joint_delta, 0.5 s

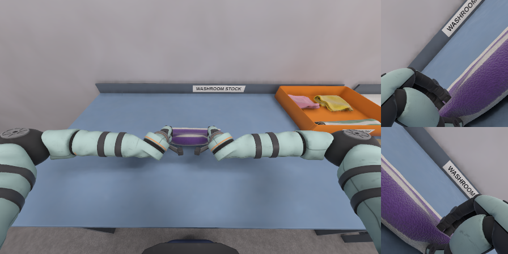R joints 80 49 -81 116 49 -97 126, 553 -89 835, 28 -1 -96, 96 -2 28, 17, tips 14 23 105, 17 53 105, 4 54 105. L joints 81 51 -83 116 48 -92 124, 554 94 835, 28 -1 -96, -96 2 -28, 18, tips 13 -23 105, 18 -53 105, 3 -53 105. Torso joints 179. Base. Head 0 34. Camera 191 0 1295, 69 0 -72, 0 -100 0

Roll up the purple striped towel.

R555502527417687568372485t499503499i500499500m500498500 L563497517411700567365485t500496499i500501500m500501500 B500500500 E500499
